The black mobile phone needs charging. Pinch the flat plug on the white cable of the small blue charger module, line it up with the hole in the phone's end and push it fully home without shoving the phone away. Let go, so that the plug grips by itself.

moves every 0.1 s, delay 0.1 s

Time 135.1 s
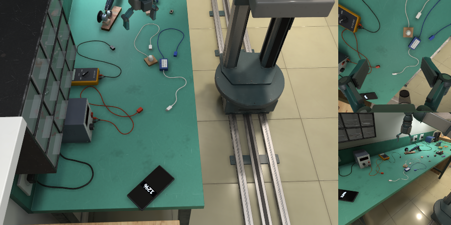C556 R471704481489599502583508556097e497656493

hold
B495500500
B482500500
B467499500
B458499500
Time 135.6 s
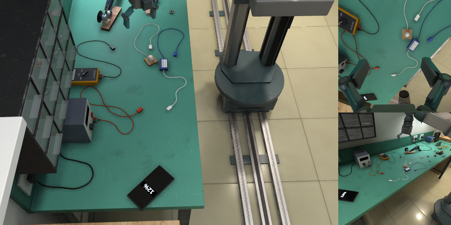C556 R471705487489599502583508556096e497656500

B459500500
B471500500
hold
hold
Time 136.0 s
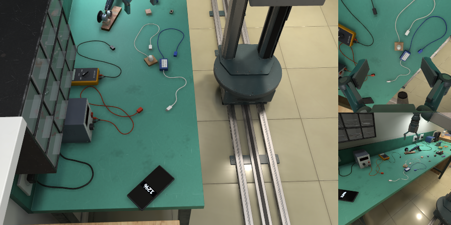C556 R471704501489599502583508556096e497656513

hold
hold
hold
hold
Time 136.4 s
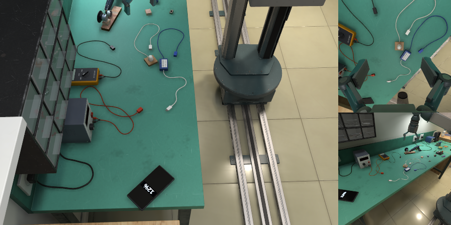C556 R471704500489599502583508556096e497656512

hold
hold
R502501496499497502500
R504502492499494504500
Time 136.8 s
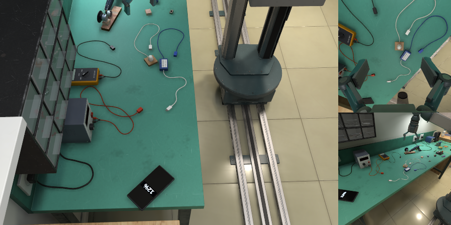C556 R471705500489599502582508556096e497656512

R507504486498490506500
R509506482498486508500
R511508478497483510500
R512510475497481511500
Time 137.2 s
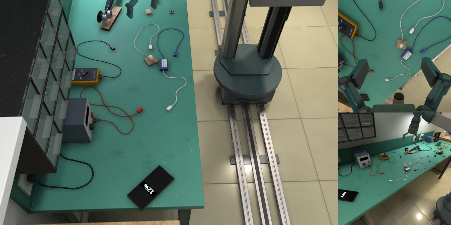C556 R473706495481598498573516566096e503658510

R513511473498480512500
R513512472498479512500
R514513471498479513500
R514513471499479513500
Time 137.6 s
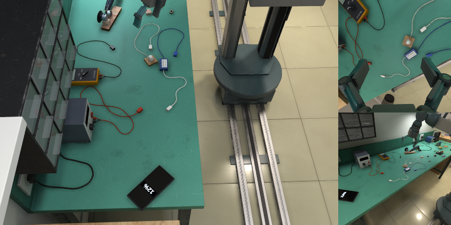C556 R477710486470595490554526580096e513663507

R515514471499480513500
R515515471500480512500
R515516470500480512500
R515516470500479512500
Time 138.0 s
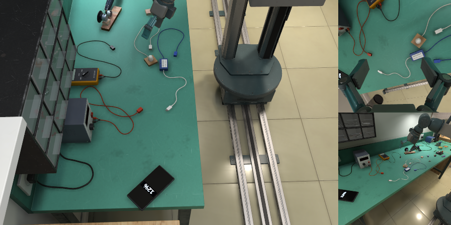C556 R482715477460590482531532590096e523670503

R515517470501479513500
R515518470501480513500
R515518470501480513500
R515519470501480513460
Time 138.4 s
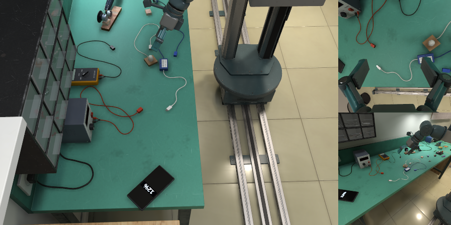C556 R487720467453584473505533594096e531678500

R516520470502480513460
R516520471502480513460
R516521471503480513460
R515520471503480514460
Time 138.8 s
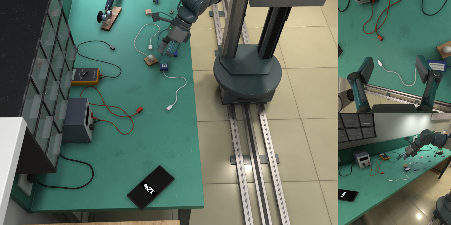C556 R492727458448578464479530593066e537686497

R515521471503481514464
R515521471503481514500
R515522472503481515500
R514522472503481515500
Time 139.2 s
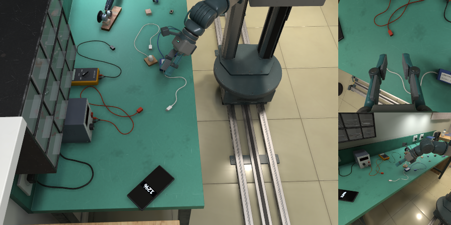C556 R497733448445571455456521587030e543695493

R514523473503482515500
R514523474503482515500
R513522476503484514500
R511520479503485513500
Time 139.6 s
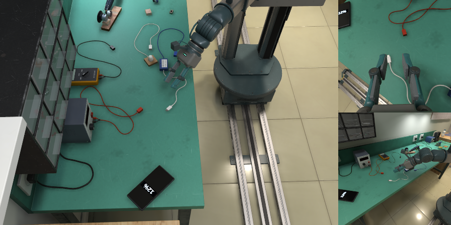C556 R501741440444563446437509577030e548705491

R509515483502488511500
R507512487501491509500
R505507492501494506500
hold
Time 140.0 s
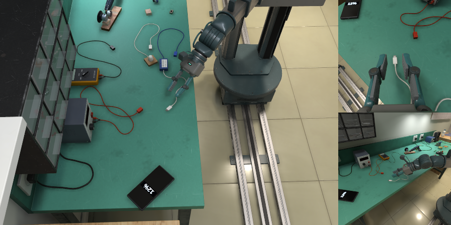C556 R504745435443558441428501570030e550711489

hold
R500501500
hold
hold
R496508497
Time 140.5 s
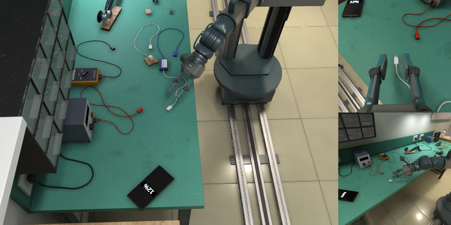C556 R504746435444557441427500569030e550712489

R491517494
R487527490
R485531488
R487528489
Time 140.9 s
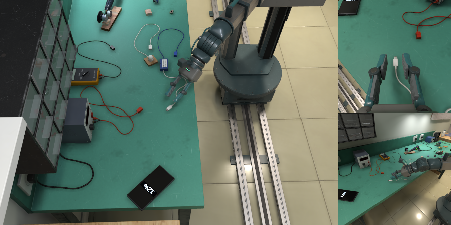C556 R501752432444557441427500569030e547718486

R490522491
hold
hold
R499502499
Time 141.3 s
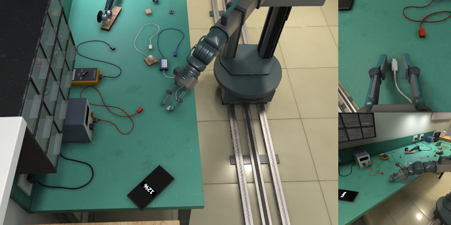C556 R498758430444557441427500569030e544722484

hold
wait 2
R501504500500500499500
R501507500
R501508500
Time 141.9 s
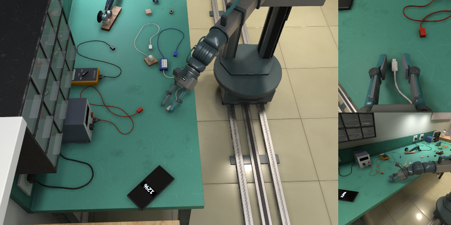C556 R498759430444558441427500569030e544723484

R501507500
hold
hold
hold
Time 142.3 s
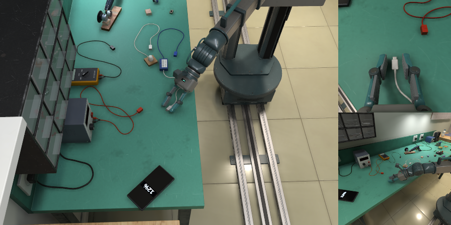C556 R498761430444558441427500569030e544724484

R500500500499500500470
hold
hold
R500500500500500500500
hold
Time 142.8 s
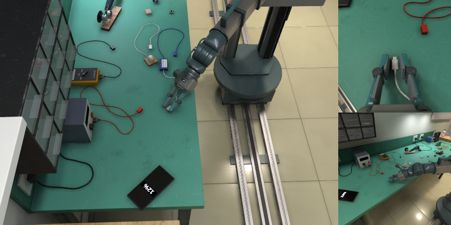C556 R498761430444557440427501569013e544725484

hold
hold
hold
R500493496
R501486491501500501500
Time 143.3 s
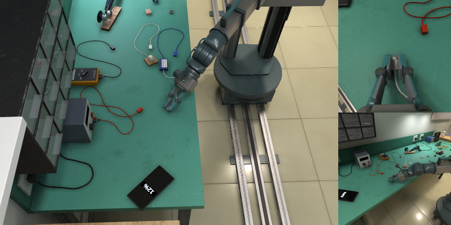C556 R498760430444558440427501569013e544724484

R502482479
R504482466
R505485454
R506490446
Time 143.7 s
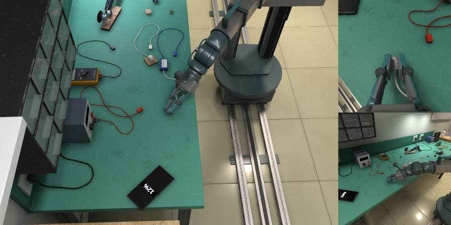C556 R499755421444558441427500569013e545720475

R507494442
R507497441
R507499440
R507501441
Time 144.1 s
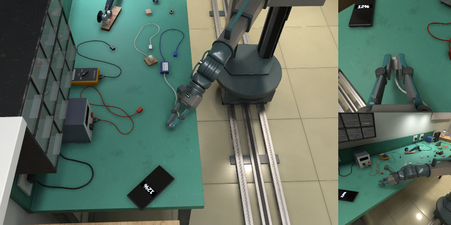C556 R502753402443558441427499569013e546719458

R507503440
R506504441
R505505445
R503506451
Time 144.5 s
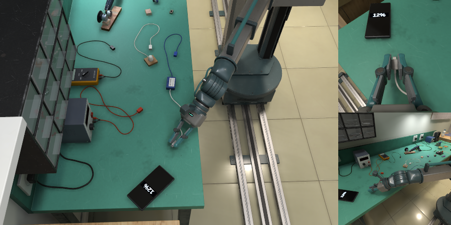C556 R504754384443558441427499569013e547720440

R501506460
R499505469
R499503480
hold
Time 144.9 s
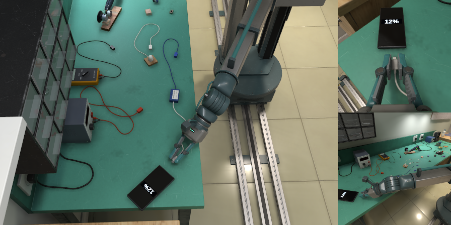C556 R504756372444558441427499569013e546721429

hold
R500500499500501500500
hold
hold
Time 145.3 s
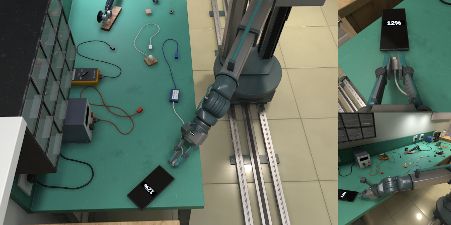C556 R504756371443558441428500569013e546721428

hold
hold
hold
hold
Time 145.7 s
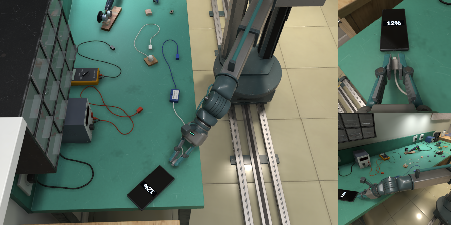C556 R504756371443558441428499569013e546721428

hold
hold
R497504497
R494508494499500499500
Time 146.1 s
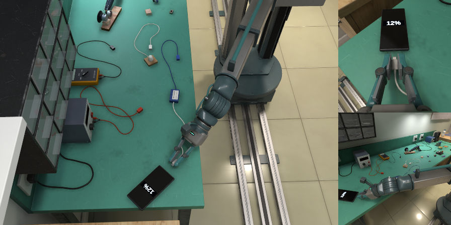C556 R504756371443558441428499569013e546722427

R492511492
R492511492
R493508493
R494505494
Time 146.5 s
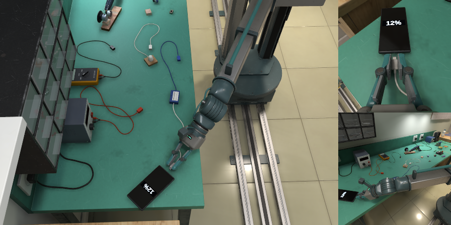C556 R501760369444558441428501569013e544724425

R495503495
R495502495
R496501496
R496500497
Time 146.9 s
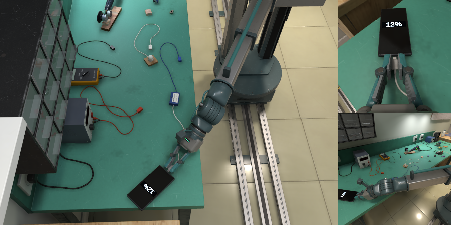C556 R500760367444558441428501569013e542725423

R497502497
R497503498
R497504497
R497504497
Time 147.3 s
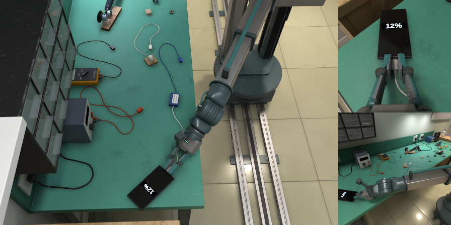C556 R499760366444557441428501569013e542725423

R497504497
R496504497
R497504497
hold
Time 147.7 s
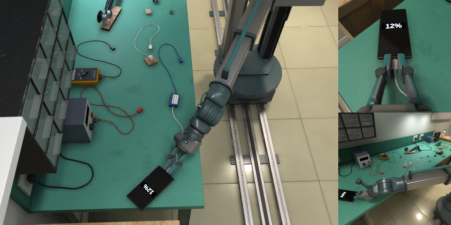C556 R499760366444557441428501569013e541726422

R499502499
R500500500
R501500501
R502500502
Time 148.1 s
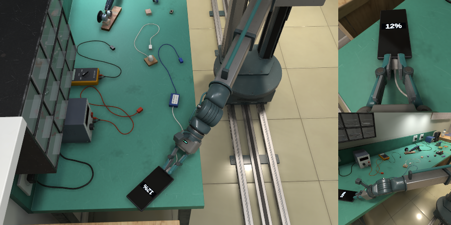C556 R498760366444557441428501569013e541725422

hold
hold
R501500501
hold
hold
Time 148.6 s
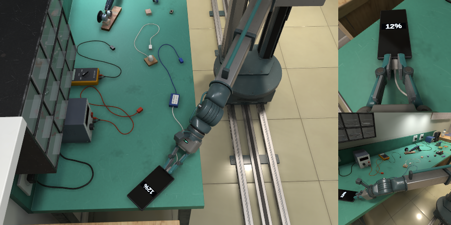C556 R499760366443557441428501569013e542725423

hold
R500500500500500500524
hold
hold
hold
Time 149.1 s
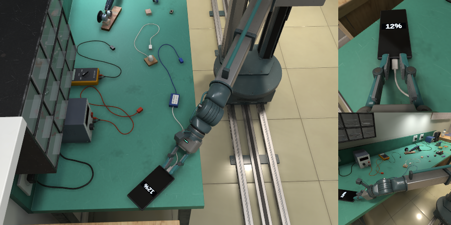C556 R499760366443557441428501569032e542725423

hold
hold
R500498500
R501493501
R504483504
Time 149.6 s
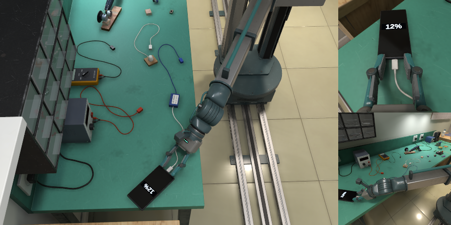C556 R499760366443557441428501569037e542725423

R508471508
R512461513
R516455517
R517459518
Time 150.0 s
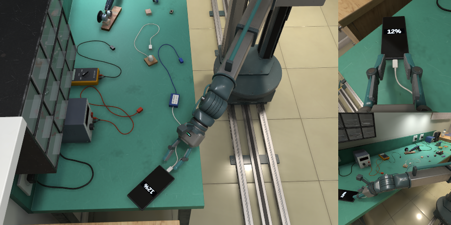C556 R502749370443557441428501569037e545715426

R515468515
R511480511
R506489505
R503495502
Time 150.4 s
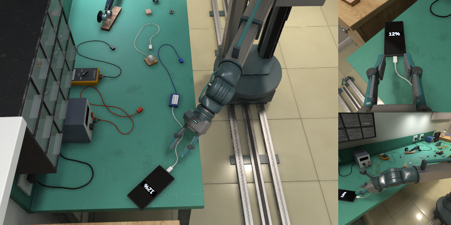C556 R506741374443557441428501569037e549708431

hold
hold
hold
hold
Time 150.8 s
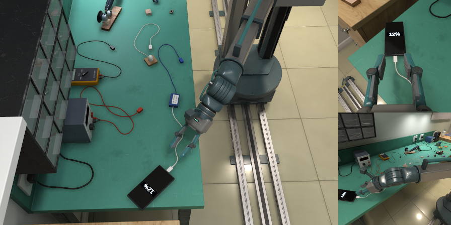C556 R506740374443557441428501569037e549707431

hold
hold
hold
hold
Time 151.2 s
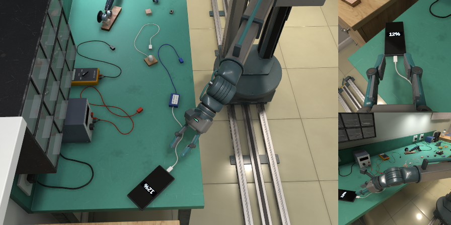C556 R506740374443557441428501569037e549707431

done
